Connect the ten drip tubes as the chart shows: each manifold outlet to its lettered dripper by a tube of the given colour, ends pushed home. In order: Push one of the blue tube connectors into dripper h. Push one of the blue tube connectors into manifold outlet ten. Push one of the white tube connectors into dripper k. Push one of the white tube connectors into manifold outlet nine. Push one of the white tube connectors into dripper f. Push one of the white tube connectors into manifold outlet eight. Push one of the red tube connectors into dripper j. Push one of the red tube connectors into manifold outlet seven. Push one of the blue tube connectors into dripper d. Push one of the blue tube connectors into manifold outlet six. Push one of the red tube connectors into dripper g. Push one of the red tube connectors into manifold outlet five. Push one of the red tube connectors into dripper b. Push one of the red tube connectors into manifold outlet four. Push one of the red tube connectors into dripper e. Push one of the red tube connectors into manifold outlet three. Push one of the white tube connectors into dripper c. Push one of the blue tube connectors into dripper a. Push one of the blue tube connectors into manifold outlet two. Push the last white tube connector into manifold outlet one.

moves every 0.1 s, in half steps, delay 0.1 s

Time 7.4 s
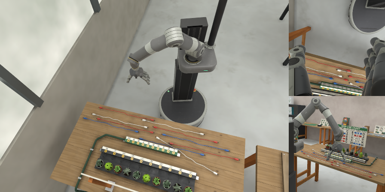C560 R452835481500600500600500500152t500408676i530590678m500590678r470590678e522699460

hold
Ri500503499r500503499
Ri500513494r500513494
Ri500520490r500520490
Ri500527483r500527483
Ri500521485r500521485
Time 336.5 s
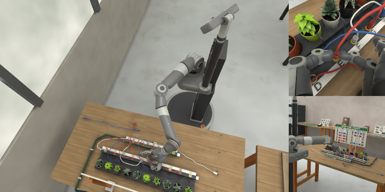C560 R472872313434566464452500588007t500483657i530594676m500513659r470595676e500801432

R502510502
hold
hold
hold
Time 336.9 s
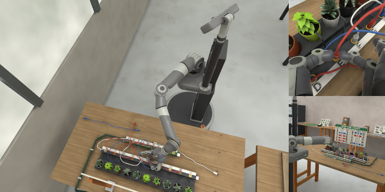C560 R472873313434566464452500588007t500483657i530594676m500513659r470595676e500801432

hold
R500508500
R500512500
R502516500
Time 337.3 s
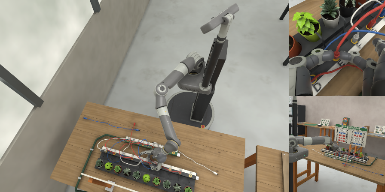C560 R472873313434566464452500588007t500483657i530594676m500513659r470595676e500802432

R502520500
R502520502
R502524502
R502526500
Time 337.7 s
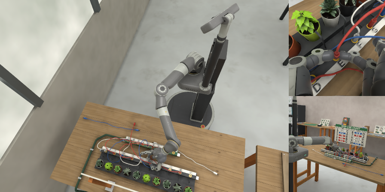C560 R472874313434566464452501588007t500483657i530594676m500513659r470595676e500802431

R502530500
R502532502
hold
hold
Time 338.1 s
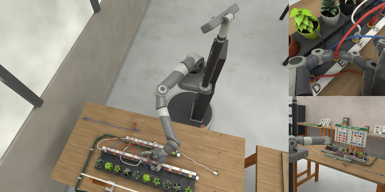C560 R472876313435567464453501588007t500483657i530594676m500513659r470595676e500803431

hold
R502512500t500515492i500502500m500476485r500501500
R502502500t500506496i500511495m500488492r500511494
R500500500t500493501i500521488m500506499r500520489
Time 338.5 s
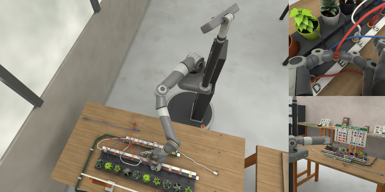C560 R472875313435567465453501588007t500483657i530596676m500513659r470596676e500803431

R500500502t500487501i500522486m500515501r500518489
Rt500486502i500516489m500516502r500516489
Rt500488502i500512491m500511502r500513490
Rt500492501m500504501
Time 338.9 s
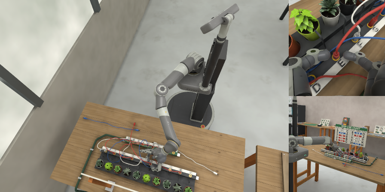C560 R472875313435567464452501588033t500471658i530619661m500527660r470618663e500802431

Rt500495500
hold
Rt500499500m500499500
Rt500501500
Rt500502500
Rt500503500r500500499
R502500500t500503500
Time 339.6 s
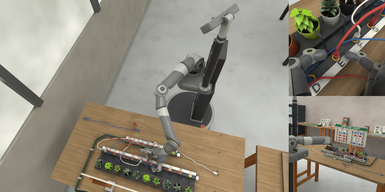C560 R472875313435567464452500588039t500466658i530625657m500528660r470624657e500802431

R504496500t500503500r500501498
R510492500r500503497e500504500
R520484495t500502499r500503497
R532474491t500502499
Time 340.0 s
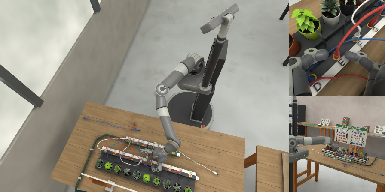C560 R473874313435567464452500588036t500469658i530625657m500528660r470620661e500802431

R549462484r500503497
R563454482r500503497
R572446486t500500501r500506494
R576438495e519470483
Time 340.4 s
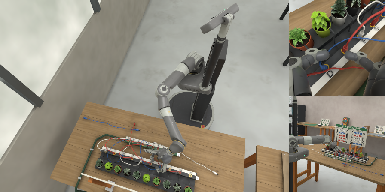C560 R485866310434566464452500588034t500470657i530625657m500528660r470618663e505796427

R573430515502500500500r500508493
R565432536504498500500t500504500m500495500
R554442558508494502500t500505500
R543458579516490501500m500495500r500504496e471452539
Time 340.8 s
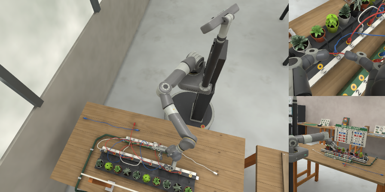C560 R501851315435566463450499586031t500472658i530625657m500526660r470622660e504786429

R531476597522484501500t500504500m500496500e462460551
R522490609526480501500r500502498e458460561
R518498615530478499500t500499499m500498499e458462567
R516502618530476499500t500503497i500497502m500492496r500501499e460468569
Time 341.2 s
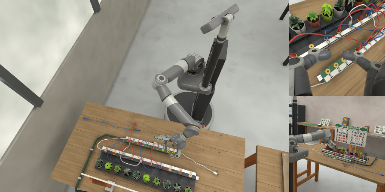C560 R508847337439571465438485577022t500476658i530625657m500521660r470621660e494777443

R510504616530474501500t500500499i500499500m500498499r500503497e463470573
R502506612530474499500t500504499i500497503m500494498r500501499e463478577
R481508599530474499500t500501501i500502498m500504502r500505496e459496583
R455512584528474497500e459514587
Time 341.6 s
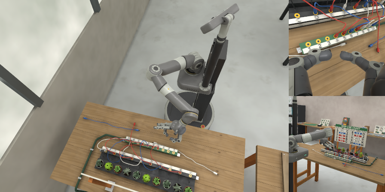C560 R510847359444577468426472561017t500477657i530623658m500517658r470620661e487773456

R426514567526476493500i500501499e459532593
R404512553524480489500i500503497e461544597
R392514546522484485500i500503497e467554593
R387514540519490481500i500505496e475554583
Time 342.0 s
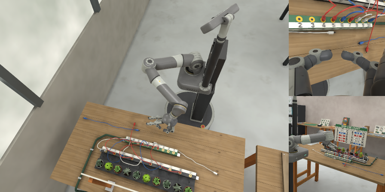C560 R495850374453584474415465539020t500477658i530621660m500520660r470625657e478779477

R385514540517494477500e484546567
R383514540515494477500i500505496e490542552
R385514540515494477500e493540538
R387516540515494475500e497530516
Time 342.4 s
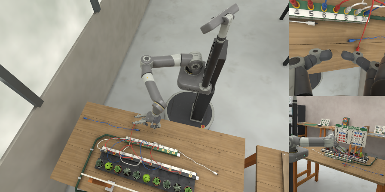C560 R467854384472595484407477528020t500477658i530624658m500520660r470625657e473792493

R393526540515494475500e498528504
R403536543515494477500e500530496
R425550541513496480500e500536490
R443560536509496484500e500538488
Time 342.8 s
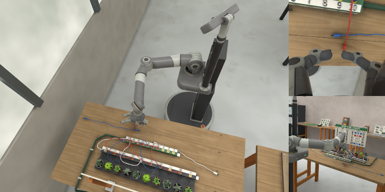C560 R445861393491599495403492521020t500477658i530625657m500520660r470625657e473800493

R465564527508496488500e502536492
R483562519506498492500e502538490
R492544508
R498526504
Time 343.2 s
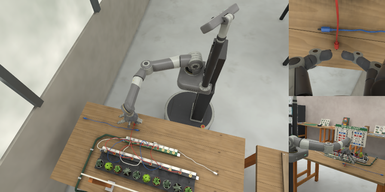C560 R438874398501600500402501519020t500477658i530625657m500520660r470625657e474807491

R502510502
hold
hold
R500500500
